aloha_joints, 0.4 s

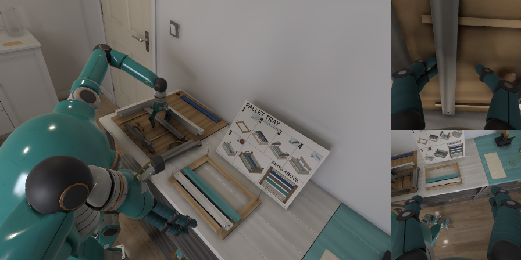R joints 118 134 -36 126 -45 87 -67, 283 -323 1258, 63 25 -73, 31 -95 -6, 126, tips 0 -75 146, 12 74 147, -12 74 147. L joints 78 102 -72 117 -86 69 -118, 401 404 850, 0 0 -100, -90 -44 0, 73, tips 0 47 146, 12 -43 147, -12 -43 147. Torso joints 425. Base. Camera 220 -587 1683, 28 70 -66, 95 -29 10
[1.363, 1.774, -1.256, 2.048, -1.497, 1.206, -2.067, 0.58, 0.000, 0.047, 0.146, 0.012, -0.043, 0.147, -0.012, -0.043, 0.147, 2.051, 2.347, -0.627, 2.197, -0.778, 1.521, -1.175, 1.00, 0.000, -0.075, 0.146, 0.012, 0.074, 0.147, -0.012, 0.074, 0.147, 0.425, 0.000, 0.000, 0.000]

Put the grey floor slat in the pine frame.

[1.361, 1.778, -1.256, 2.056, -1.498, 1.204, -2.064, 0.57, 0.000, 0.046, 0.146, 0.012, -0.044, 0.147, -0.012, -0.044, 0.147, 2.051, 2.346, -0.627, 2.197, -0.778, 1.521, -1.175, 1.00, 0.000, -0.075, 0.146, 0.012, 0.074, 0.147, -0.012, 0.074, 0.147, 0.425, 0.000, 0.000, 0.000]
